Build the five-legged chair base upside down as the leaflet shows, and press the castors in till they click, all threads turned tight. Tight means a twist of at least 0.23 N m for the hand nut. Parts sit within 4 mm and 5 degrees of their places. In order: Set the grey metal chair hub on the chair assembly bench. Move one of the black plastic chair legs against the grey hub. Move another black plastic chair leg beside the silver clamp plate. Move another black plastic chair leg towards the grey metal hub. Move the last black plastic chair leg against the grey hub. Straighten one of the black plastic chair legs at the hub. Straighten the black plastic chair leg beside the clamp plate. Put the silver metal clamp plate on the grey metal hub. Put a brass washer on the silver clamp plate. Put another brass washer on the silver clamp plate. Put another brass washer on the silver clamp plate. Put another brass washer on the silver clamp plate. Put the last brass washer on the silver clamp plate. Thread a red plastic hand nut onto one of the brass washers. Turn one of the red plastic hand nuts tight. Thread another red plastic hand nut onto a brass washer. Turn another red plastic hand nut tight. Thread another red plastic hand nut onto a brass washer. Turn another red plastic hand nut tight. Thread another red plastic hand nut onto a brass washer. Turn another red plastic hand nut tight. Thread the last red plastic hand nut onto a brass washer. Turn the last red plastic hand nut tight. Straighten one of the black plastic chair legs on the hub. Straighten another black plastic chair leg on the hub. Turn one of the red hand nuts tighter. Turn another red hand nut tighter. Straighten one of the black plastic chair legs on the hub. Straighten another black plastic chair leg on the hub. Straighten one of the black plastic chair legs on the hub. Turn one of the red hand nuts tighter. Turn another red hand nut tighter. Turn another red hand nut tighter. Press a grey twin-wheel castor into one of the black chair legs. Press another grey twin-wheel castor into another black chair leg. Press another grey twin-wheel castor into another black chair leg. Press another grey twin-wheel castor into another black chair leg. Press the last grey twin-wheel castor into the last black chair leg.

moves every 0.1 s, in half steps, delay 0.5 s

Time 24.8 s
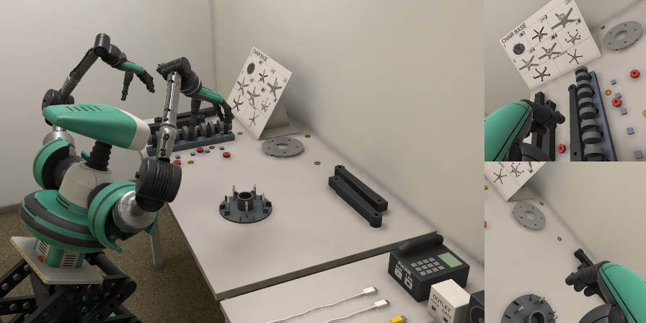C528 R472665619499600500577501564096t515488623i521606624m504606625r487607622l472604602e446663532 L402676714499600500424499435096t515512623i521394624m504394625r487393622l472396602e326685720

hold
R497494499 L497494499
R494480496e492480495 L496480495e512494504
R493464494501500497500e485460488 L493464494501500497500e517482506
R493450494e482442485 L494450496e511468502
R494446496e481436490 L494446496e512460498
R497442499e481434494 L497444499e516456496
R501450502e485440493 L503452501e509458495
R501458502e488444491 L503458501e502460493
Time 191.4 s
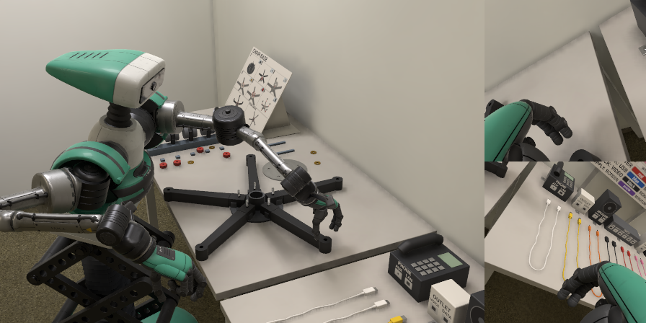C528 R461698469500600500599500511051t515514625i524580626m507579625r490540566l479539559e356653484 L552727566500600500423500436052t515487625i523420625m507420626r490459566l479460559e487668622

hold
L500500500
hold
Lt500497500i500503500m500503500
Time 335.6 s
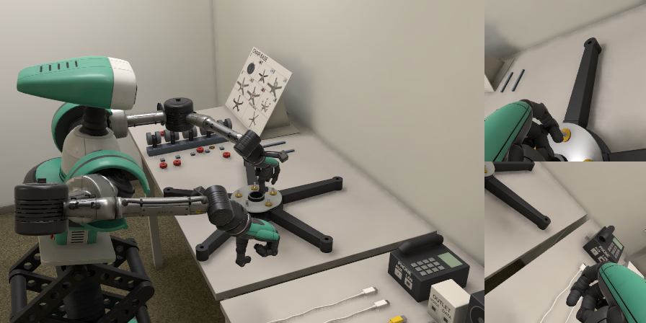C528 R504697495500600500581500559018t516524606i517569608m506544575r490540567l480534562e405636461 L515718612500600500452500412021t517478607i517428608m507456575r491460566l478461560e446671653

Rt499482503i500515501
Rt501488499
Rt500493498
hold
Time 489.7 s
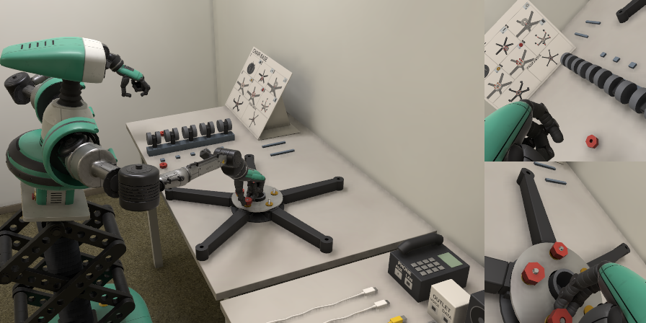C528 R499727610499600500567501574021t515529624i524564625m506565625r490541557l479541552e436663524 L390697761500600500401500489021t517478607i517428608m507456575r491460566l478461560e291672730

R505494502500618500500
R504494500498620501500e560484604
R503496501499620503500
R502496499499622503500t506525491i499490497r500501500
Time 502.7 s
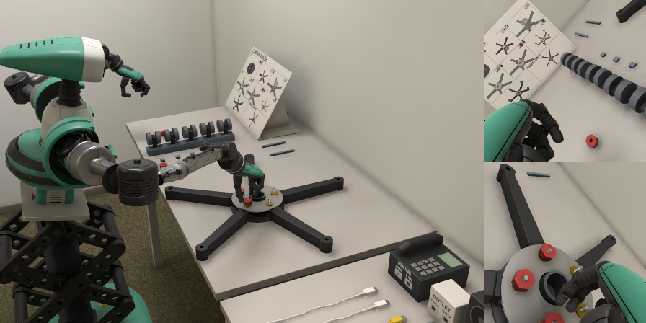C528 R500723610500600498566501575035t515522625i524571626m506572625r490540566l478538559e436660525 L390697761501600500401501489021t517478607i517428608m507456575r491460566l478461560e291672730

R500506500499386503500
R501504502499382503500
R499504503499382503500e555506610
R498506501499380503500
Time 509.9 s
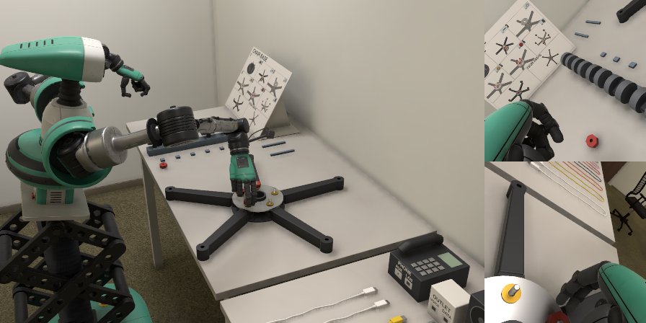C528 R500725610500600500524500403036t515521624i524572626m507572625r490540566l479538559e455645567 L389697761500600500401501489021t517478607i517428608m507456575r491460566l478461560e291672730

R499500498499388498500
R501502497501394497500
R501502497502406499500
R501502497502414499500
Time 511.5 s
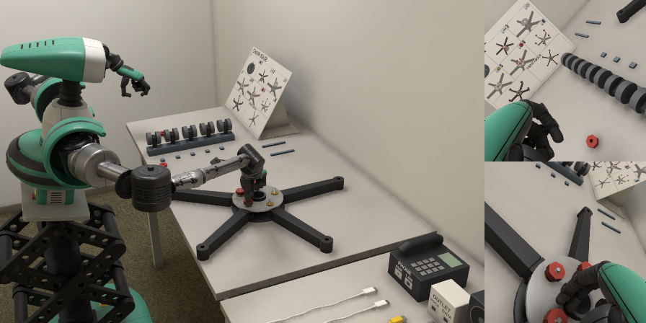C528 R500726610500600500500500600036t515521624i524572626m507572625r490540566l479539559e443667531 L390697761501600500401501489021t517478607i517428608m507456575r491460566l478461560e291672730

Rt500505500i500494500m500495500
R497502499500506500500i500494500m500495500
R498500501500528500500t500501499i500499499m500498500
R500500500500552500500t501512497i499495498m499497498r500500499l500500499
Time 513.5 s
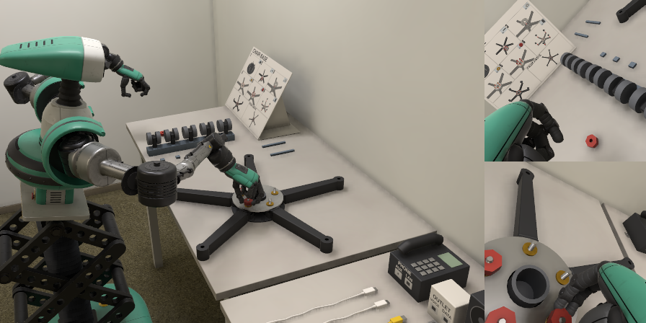C528 R500728610499600501597501474021t513528624i524564625m506565625r490540558l479540552e447666536 L390697761500600501401501489021t517478607i517428608m507456575r491460566l478461560e291672730

R498506501498612505500e511458583
R498504501499584503500e505470560
R498504501499542503500t505525491i498487496r500501500
hold
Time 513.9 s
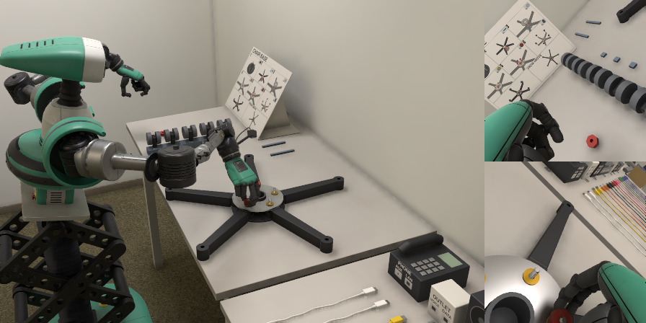C528 R500727610501600501548501412021t513529624i524564625m506565625r490542556l478542551e456665555 L390697761501600501401501489021t517478607i517428608m507456575r491460566l478461560e291672730

hold
hold
hold
Rt505524492
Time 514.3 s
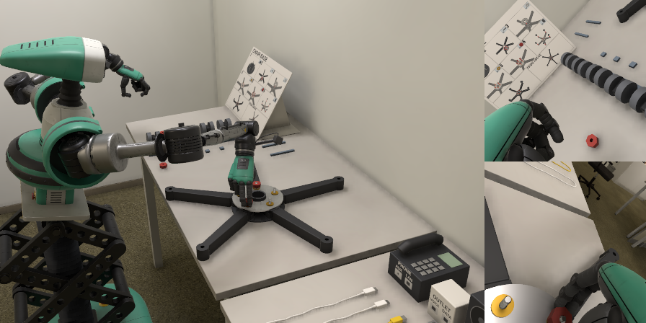C528 R500727611501600500476500403021t515530624i524565625m507566625r490542556l478542550e459657570 L390697762501600500401501489021t517478607i517428608m507456575r491460566l478461560e291672730

Rt502512497i499494498m500494498
Rt499500500i500501500m500500501
Rt500499500m500501500
Rt501499500i500502500m500502500
Rt501499500i500502500m500502500
Rt501497500i500503500m500503500
Rt500492500i500506500m500506500r500500503l500499501
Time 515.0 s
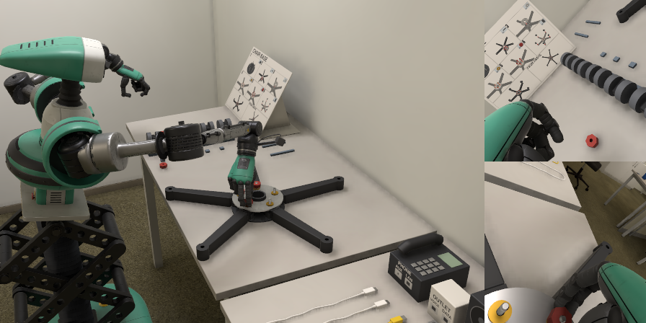C528 R500727611501600499471500404022t515529624i524565625m507566625r490543556l478542550e459657571 L389697761501600500401501489021t517478607i517428608m507456575r491460566l478461560e291672730

Rt500494500m500504500r500499504l501498505
Ri499503500r500496505l500498504
Rr500498505l501499506
Rr500500504
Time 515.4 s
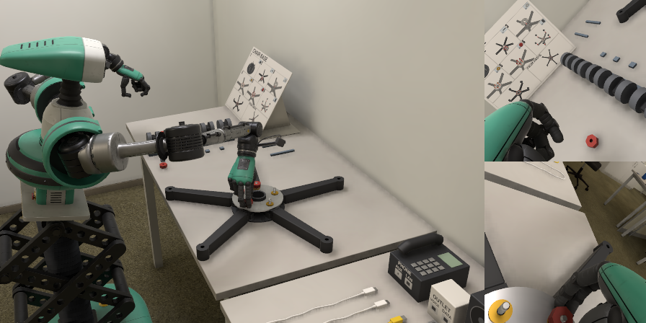C528 R500728611501600499471500404026t515527624i524567625m507568625r490543556l478542550e459657571 L390697761500600500401501489021t517478607i517428608m507456575r491460566l478461560e291672730

Rt500498500r500501503l501500504
R500490500r500500502l500500502e498488501
R500474500t500497500r500500502e494472502
R500460500t500499500e492464501
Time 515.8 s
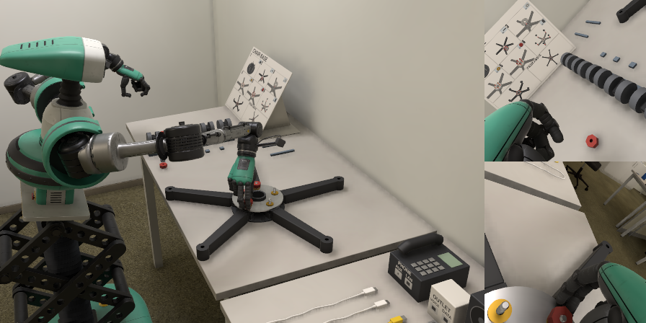C528 R500728611500600500471500404037t515522624i524573625m507573625r490542559l478540554e459657572 L390697761501600500401501489021t517478607i517428608m507456575r491460566l478461560e291672730

R499454498r500500501
R499458498t500501500
R500462500
R500474500e496484501
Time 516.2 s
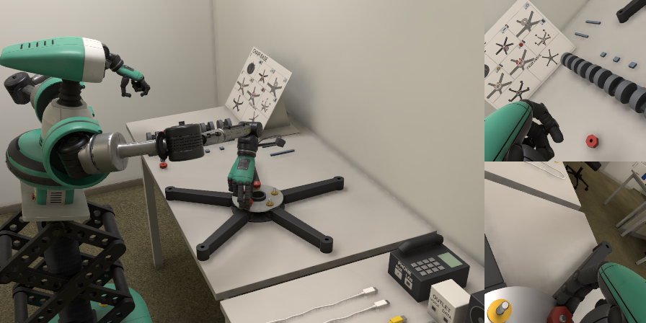C528 R500727611500600500471500404038t515521624i523573625m507573625r490541565l479539559e459656572 L390697761500600500401501489021t517478607i517428608m507456575r491460566l478461560e291672730

Re496488501
hold
hold
hold
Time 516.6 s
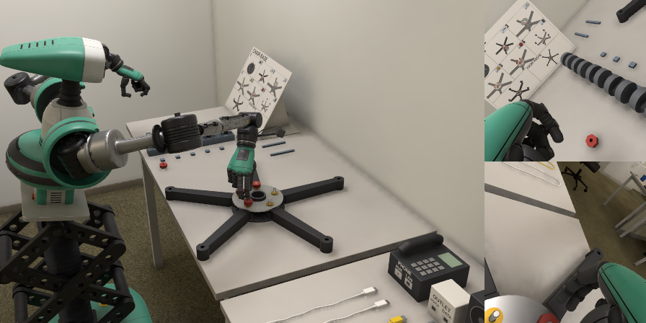C528 R499718610500600500471500404039t515520624i523573625m507573625r490540566l479539559e458651571 L390697761501600500401501489021t517478607i517428608m507456575r491460566l478461560e291672730

hold
B498500500
B490502500
B476507500
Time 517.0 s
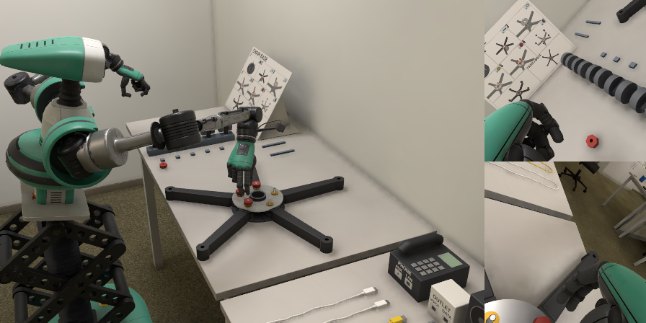C528 R500715611500600500471500404038t515520624i523573625m507573625r490540566l479539559e457648571 L390697761501600500401501489021t517478607i517428608m507456575r491460566l478461560e291672730

B461511500
B451513500
B449514500
B453513500
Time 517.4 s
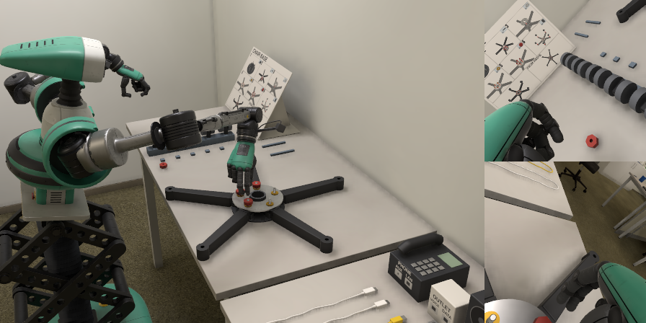C528 R499715610500600500471500404038t515520624i523573625m507573625r490540566l479539559e457648571 L390697761500600500401500489021t517478607i517428608m507456575r491460566l478461560e291672729

B464510500
B479506500
hold
hold
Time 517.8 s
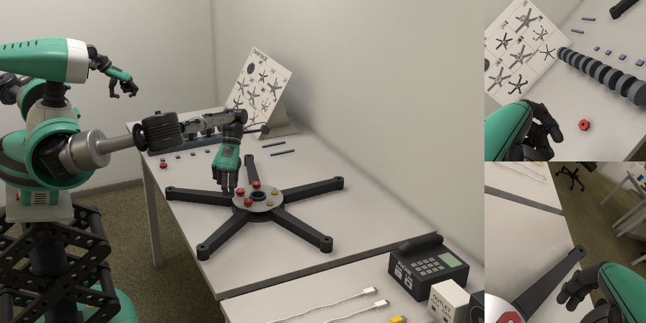C528 R484715609500600500471500404038t515520624i523573625m507573625r490540566l479539559e442648570 L375697760500600500401500489021t517478607i517428608m507456575r491460566l478461560e276672728

hold
hold
hold
hold
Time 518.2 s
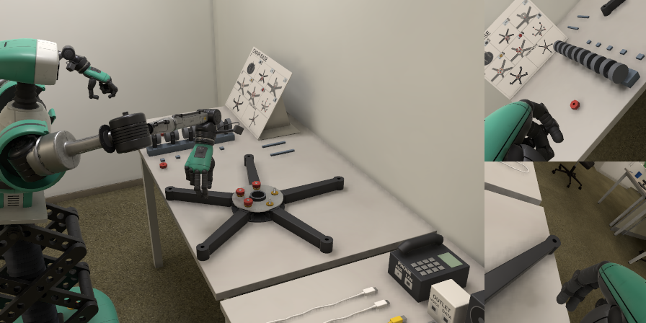C528 R468715607501600500471500404038t515520624i523573625m507573625r490540566l479539559e426648568 L358697758501600500401501489021t517478607i517428608m507456575r491460566l478461560e260672726

hold
hold
hold
hold
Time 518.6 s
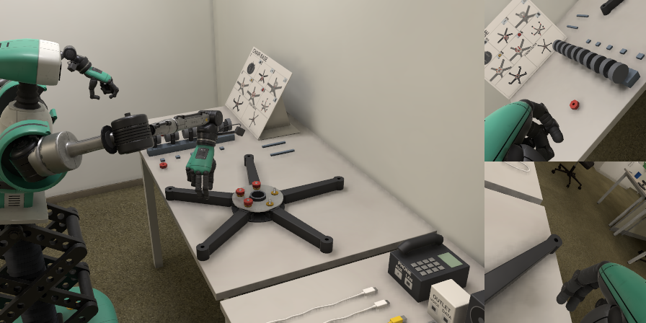C528 R469715607500600500471500404038t515520624i523573625m507573625r490540566l479539559e426648568 L359697758500600500401500489021t517478607i517428608m507456575r491460566l478461560e260672726

R490500519500482500500t500497500i500503500m500504500
R480504539500464500500i500504500
R470504558500446500500t500497500i500503500
R464506569500434500500
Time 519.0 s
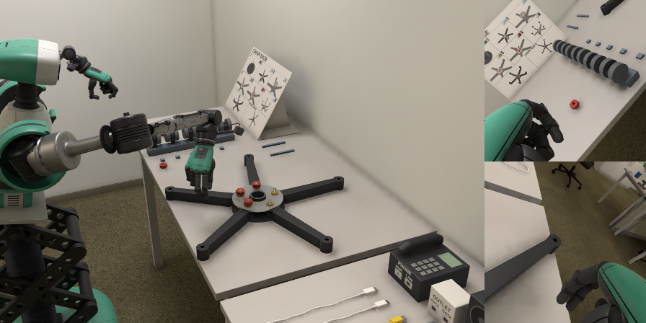C528 R468715607500600500471500404038t515520624i523573625m507573625r490540566l479539559e426648568 L358697758500600500401501489021t517478607i517428608m507456575r491460566l478461560e260672726

R460506577502428499500e496482525
R458506577502428499500e494482525
R458506577500428500500e494484525
R458508577500426500500e495488527
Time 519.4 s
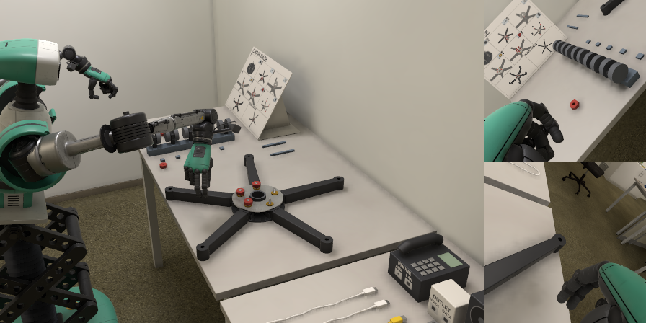C528 R466716611500600500483500401043t515518624i523576625m507576625r490540566l479539559e426648569 L358697758500600500401501489021t517478607i517428608m507456575r491460566l478461560e260672726

R460506577502426499500
R459506575502428499500
R459506575502428499500
R460506577502428499500e496494518
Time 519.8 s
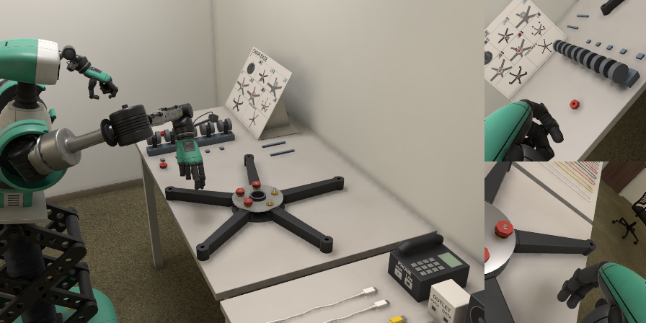C528 R460717624500600500527500404045t515517624i523577625m507577625r490540566l479539559e425645574 L358697758501600500401501489021t517478607i517428608m507456575r491460566l478461560e260671726

R460506577502428499500e495492517
R460506577502426499500e495494517
R458506577502426499500
R459506575502428499500
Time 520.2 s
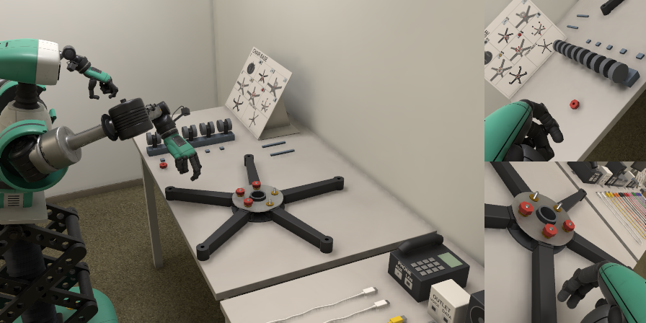C528 R451719643500600500577500436045t515517624i523577625m507577625r490540566l479539559e424643579 L358697758500600500401501489021t517478607i517428608m507456575r491460566l478461560e260672726

R459506575503428501500
R462506576503428501500e502510512
R460506577502428499500e500512517
R460506577502428499500e501512519
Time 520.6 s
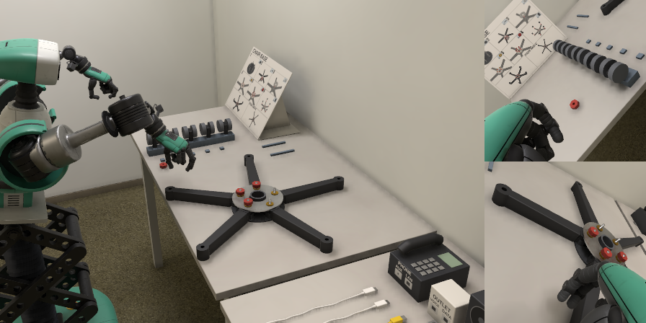C528 R443721659500600500599500484045t515517624i523577625m507577625r490540566l479539559e423641584 L358697758500600500401501489021t517478607i517428608m507456575r491460566l478461560e260672726

R463506573503430501500
R467506567503434501500
R473504555503446501500
R481502541503462501500
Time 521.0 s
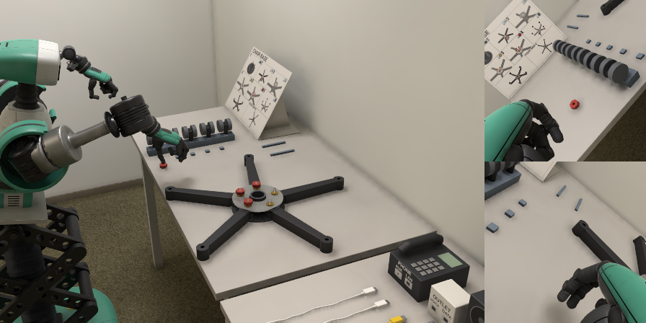C528 R434722675500600499593500537045t515517624i523577625m507577625r490540566l479539559e423644587 L358697758501600500401501489021t517478607i517428608m507456575r491460566l478461560e260672726

R493500522502480499500
R498500507
hold
hold
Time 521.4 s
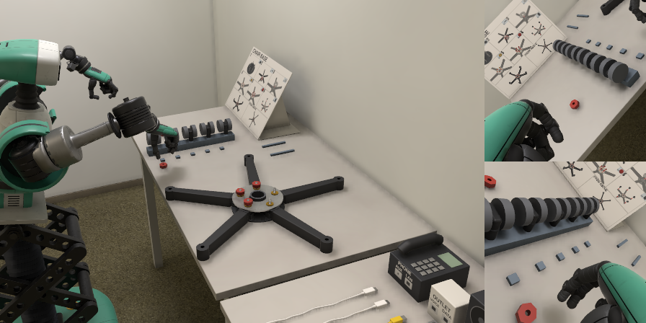C528 R427724689500600499567501574045t515517624i523577625m507577625r490540566l479539559e423647592 L358697758500600500401501489021t517478607i517428608m507456575r491460566l478461560e260672726

R500520496501502502500e501504502
R500540494e503512501
R500552494501502502500e504524505
R500550494e504526505
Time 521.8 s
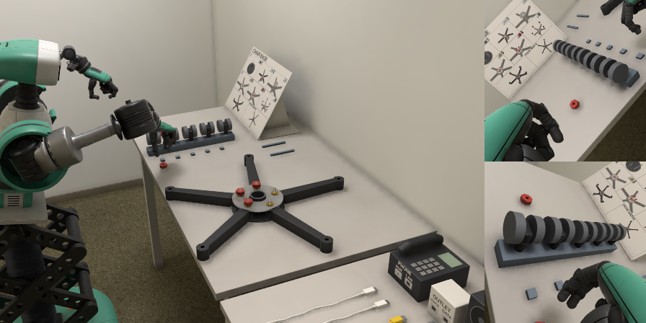C528 R424724697501600499547500588045t515517624i523577625m507577625r490540566l479539559e424650595 L358697758501600500401501489021t517478607i517428608m507456575r491460566l478461560e260672726

R500544494e504524505
R499532498e502518506
R500518500
hold
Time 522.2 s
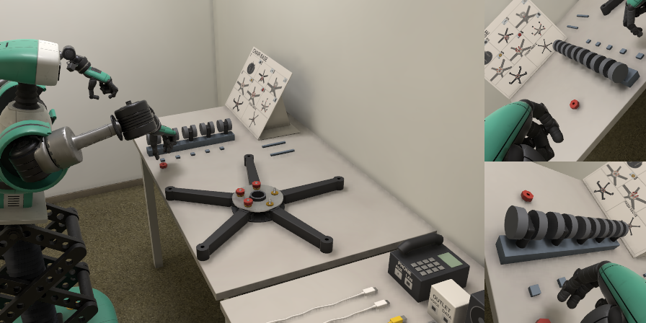C528 R424728696500600500548500588045t515517624i523577625m507577625r490540566l479539559e424651595 L358697758501600500401501489021t517478607i517428608m507456575r491460566l478461560e260672726

hold
R500498500
hold
hold
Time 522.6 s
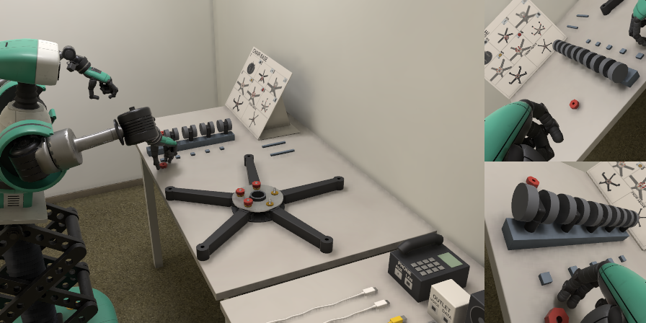C528 R424738695499600500548500588045t515517624i523577625m507577625r490540566l479539559e425656596 L358697758500600500401500489021t517478607i517428608m507456575r491460566l478461560e260672726

hold
R501498502
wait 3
Rt500506500i500495500m500495500
hold
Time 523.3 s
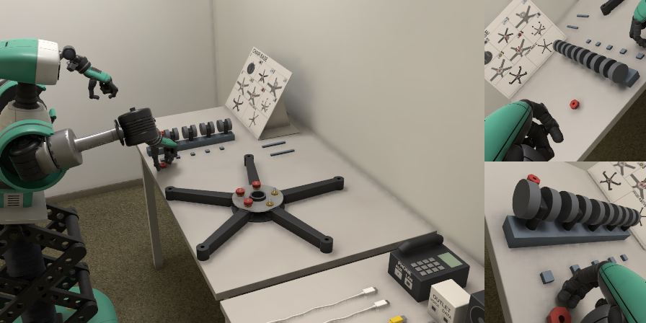C528 R424738695499600500548500588045t515517624i523577625m507577625r490540566l479539559e424656596 L358697758500600500401501489021t517478607i517428608m507456575r491460566l478461560e260672726

Ri500496500m500495500
Rt500504500i500496500m500495500
Rt500504500i500496500m500495500
Ri500496500m500495500
Rt500504500i500496500m500495500
Rt500504500i500496500m500495500
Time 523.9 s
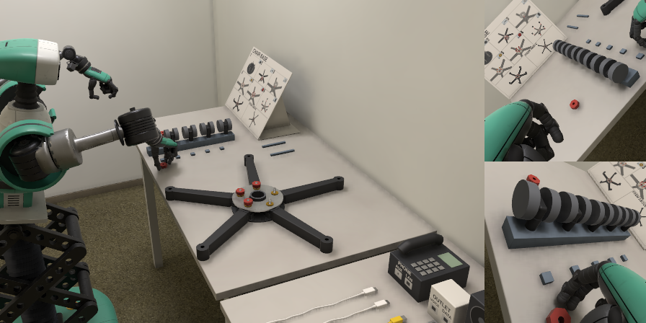C528 R424738695499600500548500588037t515521624i523573625m507573625r490540566l479539559e424656596 L358697758501600500401501489021t517478607i517428608m507456575r491460566l478461560e260672726

Rt500499500i500496500m499500500
Rt500504499i500499500m499498499
Rt501513497i499496499m499494498r500500498l500500498
Rt502517495i499495498m500493497r500500497
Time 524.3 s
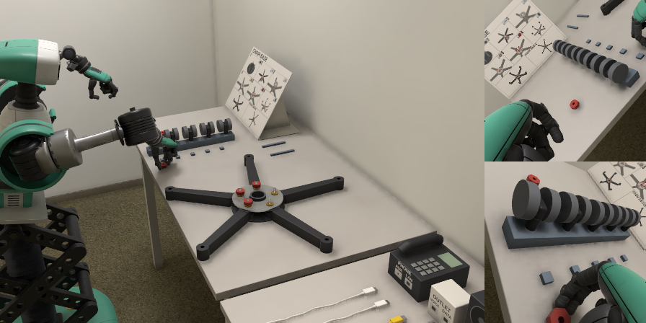C528 R424738695499600500548500588027t515526624i523568625m507567625r490540566l479539559e424656596 L358697758501600500401501489021t517478607i517428608m507456575r491460566l478461560e260672726

Rt501513497m500494498r500500497l501500497
Rt501514496i499493498m500493497r500500497
Rr500500497l501501498
Rr500500497l501501498
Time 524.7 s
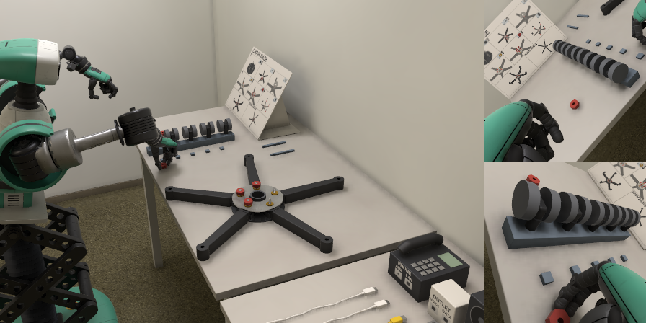C528 R424738695499600500548500588025t515525625i524566626m506565625r490540566l479539559e424656596 L358697758501600500401501489021t517478607i517428608m507456575r491460566l478461560e260672726

Rt501514496i499492498r500500497l500500498
Rt501515496m500492497l500500498
Rr500501497l500500498
Rt501516496l500501498
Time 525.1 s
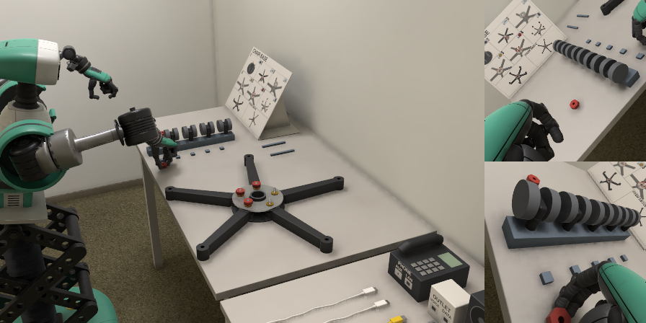C528 R424738695499600500548500588022t515528624i524566625m506564625r490540563l479540556e424656596 L358697758501600500401501489021t517478607i517428608m507456575r491460566l478461560e260672726

R499494498t502516495
R499486498t502517495i499492498r500501499l500501499
R500472500l500501499
R500458500i499491498m500491497r499501499
